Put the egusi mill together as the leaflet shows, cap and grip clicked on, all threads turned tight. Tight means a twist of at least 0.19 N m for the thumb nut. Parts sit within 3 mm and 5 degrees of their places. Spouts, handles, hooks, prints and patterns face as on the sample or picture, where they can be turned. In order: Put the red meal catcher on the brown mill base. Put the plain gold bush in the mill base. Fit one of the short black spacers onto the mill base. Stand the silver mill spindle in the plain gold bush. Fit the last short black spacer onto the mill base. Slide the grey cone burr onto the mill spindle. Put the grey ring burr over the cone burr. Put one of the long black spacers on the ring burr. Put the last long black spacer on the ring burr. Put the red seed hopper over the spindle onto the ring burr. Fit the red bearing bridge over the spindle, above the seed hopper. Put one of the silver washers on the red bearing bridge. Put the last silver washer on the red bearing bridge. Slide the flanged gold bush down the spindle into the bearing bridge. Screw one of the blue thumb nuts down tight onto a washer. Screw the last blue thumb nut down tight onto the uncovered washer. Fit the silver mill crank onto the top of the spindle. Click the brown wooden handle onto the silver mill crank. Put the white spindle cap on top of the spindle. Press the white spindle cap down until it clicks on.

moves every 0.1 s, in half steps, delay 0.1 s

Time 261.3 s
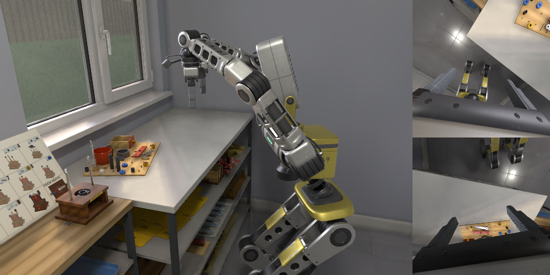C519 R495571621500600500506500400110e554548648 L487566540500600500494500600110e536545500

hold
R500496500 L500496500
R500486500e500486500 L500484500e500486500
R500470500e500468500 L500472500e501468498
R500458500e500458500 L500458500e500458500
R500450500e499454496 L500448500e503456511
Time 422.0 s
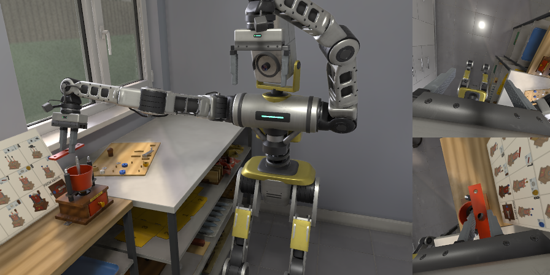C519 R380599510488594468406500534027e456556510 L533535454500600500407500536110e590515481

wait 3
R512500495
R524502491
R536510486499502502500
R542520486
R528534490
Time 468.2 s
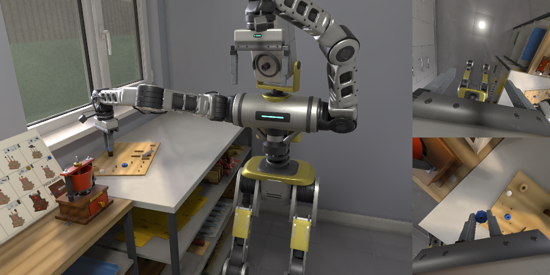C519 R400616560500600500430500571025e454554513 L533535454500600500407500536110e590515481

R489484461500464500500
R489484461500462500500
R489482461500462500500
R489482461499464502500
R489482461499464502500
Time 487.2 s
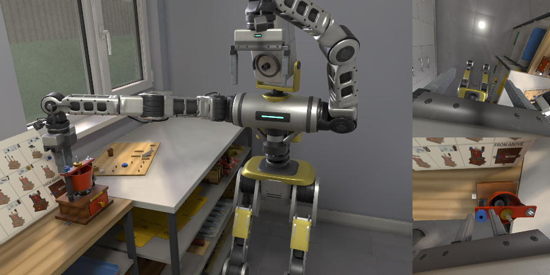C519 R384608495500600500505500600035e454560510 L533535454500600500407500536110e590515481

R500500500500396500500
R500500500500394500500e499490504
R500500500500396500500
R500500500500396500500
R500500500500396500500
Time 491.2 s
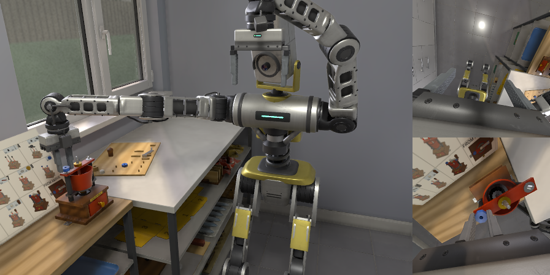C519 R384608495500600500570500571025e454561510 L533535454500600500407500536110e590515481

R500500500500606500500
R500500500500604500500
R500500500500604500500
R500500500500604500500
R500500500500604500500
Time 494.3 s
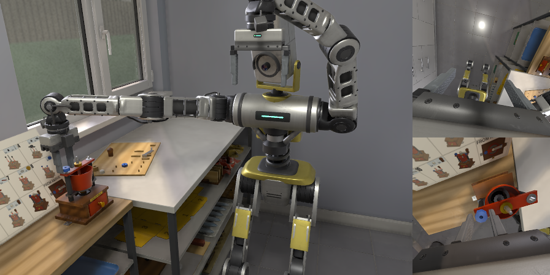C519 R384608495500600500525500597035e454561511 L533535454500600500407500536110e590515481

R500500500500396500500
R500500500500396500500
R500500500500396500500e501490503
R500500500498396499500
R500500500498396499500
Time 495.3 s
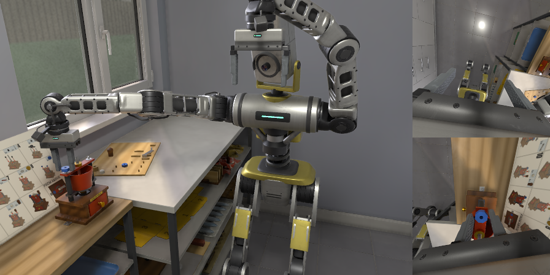C519 R384608495500600500400500495035e454558511 L533535454500600500407500536110e590515481

R500500500500396500500
R500500500500396500500
R500500500500396500500
R500500500500420500500
R500500500500462500500
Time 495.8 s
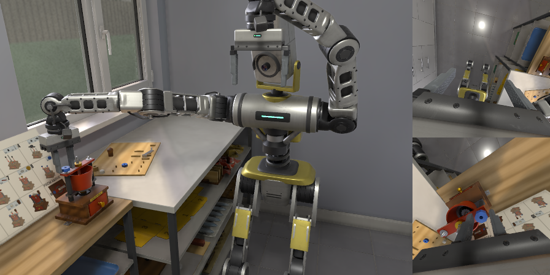C519 R384608495500600500449500414035e454557512 L533535454500600500407500536110e590515481

R502500501500490500500
hold
R500500500500500500485
hold
hold
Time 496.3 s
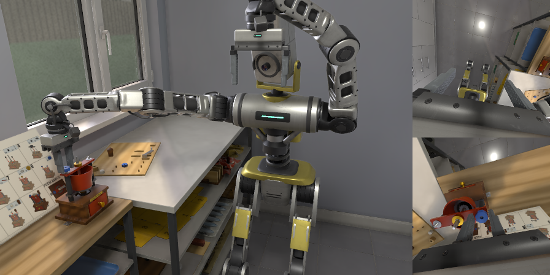C519 R384608495500600500464500407025e454557511 L533535454500600500407500536110e590515481

R500500500500502500492
R500500500500526500500
R500500500500568500500
R499500502500598500500
R499500502500608500500
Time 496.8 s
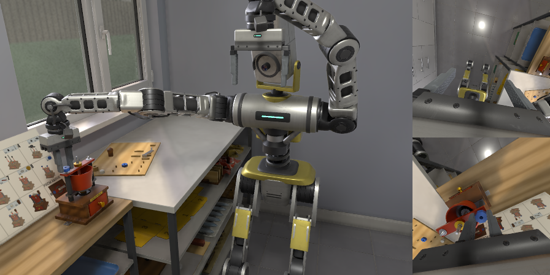C519 R384608495500600500435500424025e455557511 L533535454500600500407500536110e590515481

R499500502500610500500
R499500502500608500500
R499500502500608500500
R499500502500610500500
R501500503500610500500
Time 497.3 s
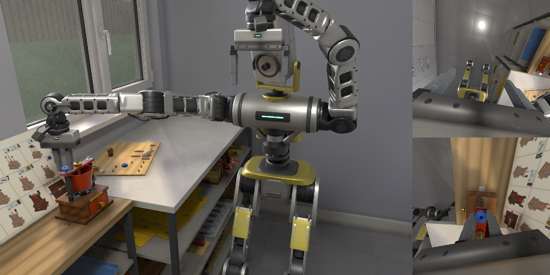C519 R384608495500600500403500526025e454559511 L533535454500600500407500536110e590515481

R501500503500610500500
R501500503500610500500
R502500501498610499500
R502500501498608499500
R502500501500608500500
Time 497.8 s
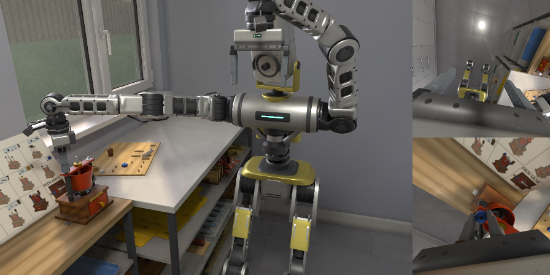C519 R384608495500600500462500593025e454560511 L532535454500600500407500536110e590515481

R502500501500610500500
R502500501500610500500
R502500501500610500500
R502500501500610500500
R502500501500584500500
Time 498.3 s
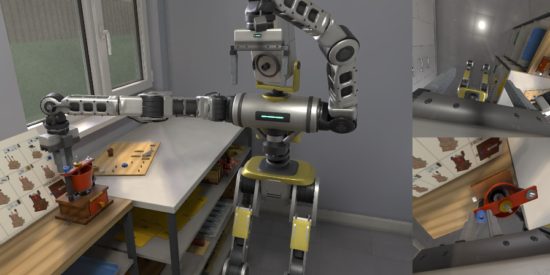C519 R384608495500600500560500580025e454561511 L533535454500600500407500536110e590515481

R502500501500540500500
hold
hold
R503500499500546500500
R503500499500592500500
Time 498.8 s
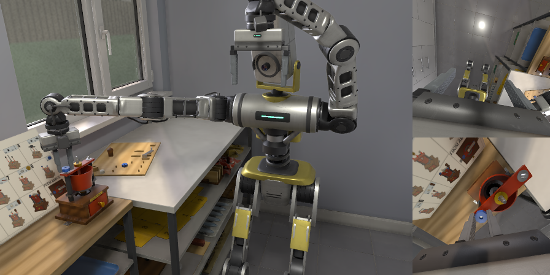C519 R384608495500600500582500557025e454561510 L533535454500600500407500536110e590515481

R500500500500608500500
R500500500500602500500
R500500500500564500500
hold
R500500500500504500500
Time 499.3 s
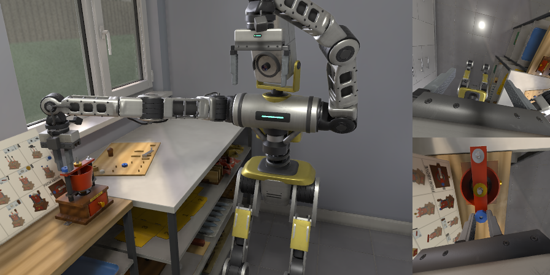C519 R384608495500600500598500482025e454562510 L533535454500600500407500536110e590515481

hold
hold
R500500500500536500500
R500500500500572500500
R500500500500584500500
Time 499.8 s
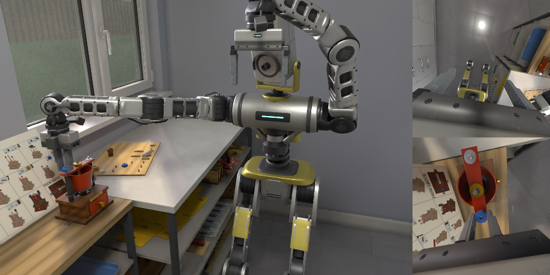C519 R384608495500600500590500456025e454562510 L533535454500600500407500536110e590515481

R500500500500584500500
R500500500500586500500
R500500500500580500500
R500500500500550500500
R500500500500518500500
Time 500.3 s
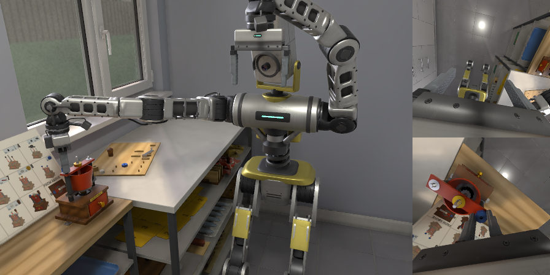C519 R384608495500600500543500410025e454562510 L533535454500600500407500536110e590515481

hold
hold
R500500500500500500510
hold
hold
hold
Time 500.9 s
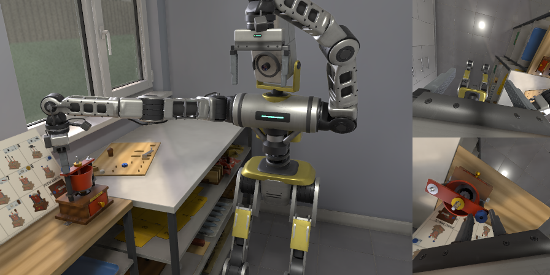C519 R384608495500600500540500408035e454562510 L533535454500600500407500536110e590515481

R500500500500476500500
R500500500500434500500
R500500500500406500500
R500500500500398500500
R500500500500396500500
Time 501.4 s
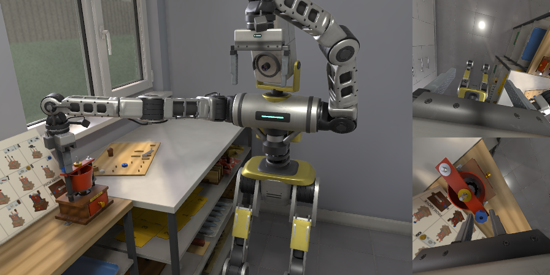C519 R384608495500600500580500440035e454562510 L533535454500600500407500536110e590515481

R500500500499396502500
R500500500499396502500
R500500500500396500500
R500500500500396500500
R500500500500396500500
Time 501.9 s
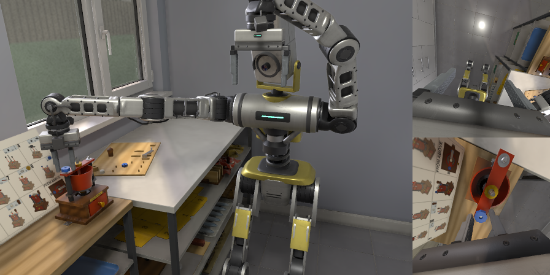C519 R384608495500600500594500533035e454561510 L533535454500600500407500536110e590515481

R500500500500394500500
R500500500502394501500
R500500500500396500500
R501500498500396500500
R500500500500396500500
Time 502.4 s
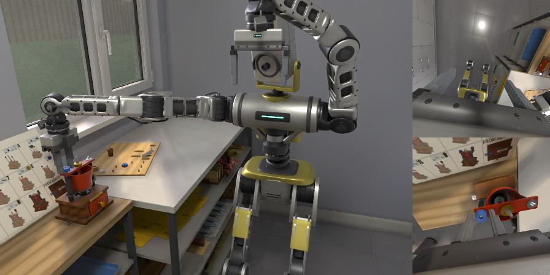C519 R384608495500600500524500597035e454561510 L533535454500600500407500536110e590515481

R500500500500396500500
R499500502500396500500
R500500500500396500500e501488503
R500500500500396500500
R500498500500396500500
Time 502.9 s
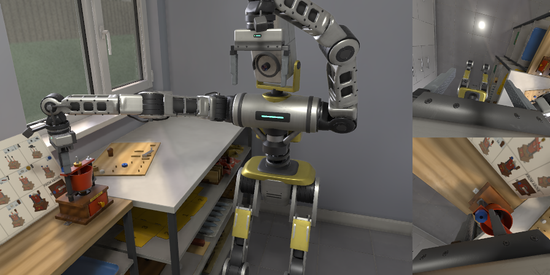C519 R384608495500600500433500574035e454559511 L533535454500600500407500536110e590515481

R500500500500420500500
R500500500498462499500
R500500500500490500500
hold
R500500500500500500485
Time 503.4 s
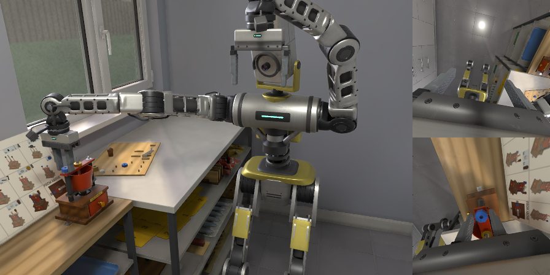C519 R384608495500600500407500536035e454558511 L533535454500600500407500536110e590515481

hold
hold
R500500500500500500492
R500500500500526500492
R500500500500570500500
R500500500500600500500
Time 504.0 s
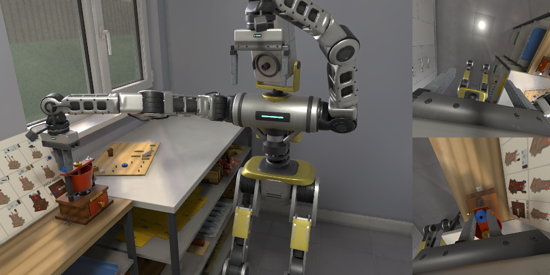C519 R384608495500600500413500549025e454559511 L533535454500600500407500536110e590515481

R500500500500608500500
R500500500500586500500
R500500500500542500500
hold
hold
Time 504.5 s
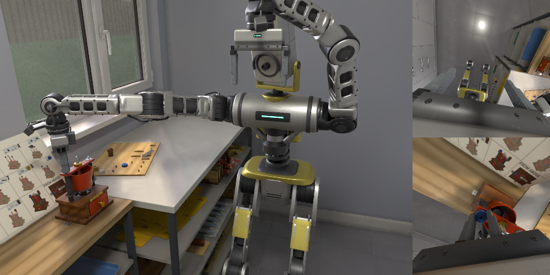C519 R384608495500600500462500593025e454559511 L533535454500600500407500536110e590515481

R500500500500530500500
R500500500500554500500
R500500500500540500500
R500500500500516500500
hold
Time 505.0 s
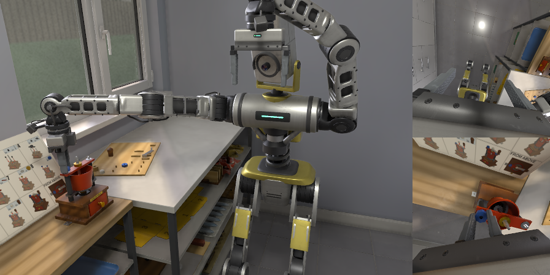C519 R384608495500600500486500599025e454560511 L533535454500600500407500536110e590515481

hold
R500500500500504500510
hold
hold
hold
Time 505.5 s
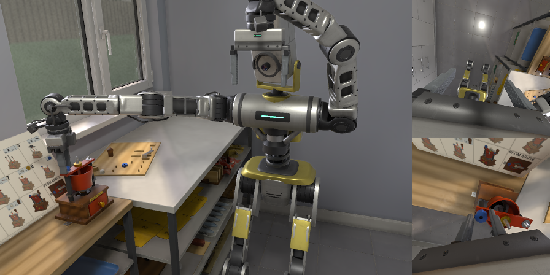C519 R384608495500600500488500599035e454560511 L533535454500600500407500536110e590515481

hold
hold
R500488500
R501470503500498500507
R502448513
R506436529500498500500
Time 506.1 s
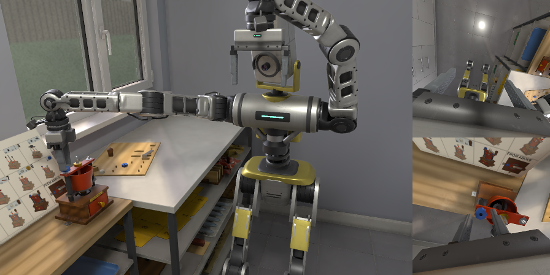C519 R384602496500600500488500599042e454557512 L533535454500600500407500536110e590515481

R510456562500494500500
R517484591500490500500
R521500605500490500500
R521504607500490500500
R521504607500488500500
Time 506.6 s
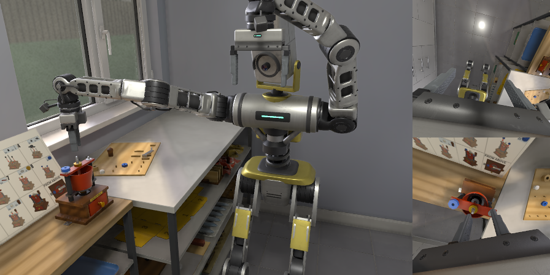C519 R388596517500600500481500598042e459550509 L533535454500600500407500536110e590515481

R519504607500488500500
R519504607503490499500
R519504607503490499500
R521504607500490500500
R521506607500490500500
